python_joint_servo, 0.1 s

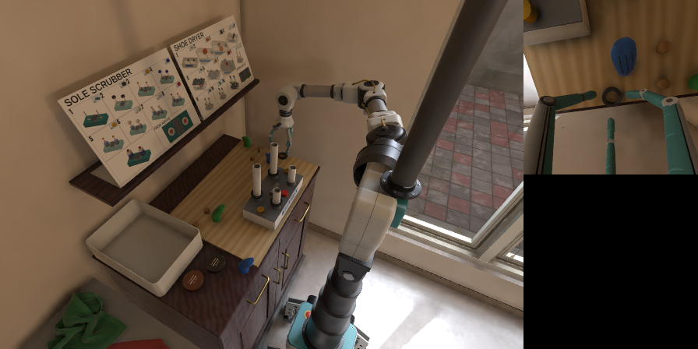R joints 69 76 -81 76 -92 77 -141, 483 -545 72, -1 1 -100, 77 -64 -1, 64, tips 0 -38 199, 33 19 199, -33 19 200. Torso joints 497. Base. Camera 44 551 1019, 33 -64 -69, -89 -46 0
arm.servo_j([1.197, 1.333, -1.414, 1.321, -1.604, 1.352, -2.465])
arm.gripper.move(0.064)
arm.move_thumb(0.000, -0.038, 0.199)
arm.move_index(0.033, 0.019, 0.199)
arm.move_middle(-0.033, 0.019, 0.200)
torso.move(0.497)
base.move(0.000, 0.000, 0.000)

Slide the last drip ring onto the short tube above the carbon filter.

arm.servo_j([1.175, 1.326, -1.420, 1.304, -1.607, 1.318, -2.469])
arm.move_index(0.033, 0.020, 0.199)
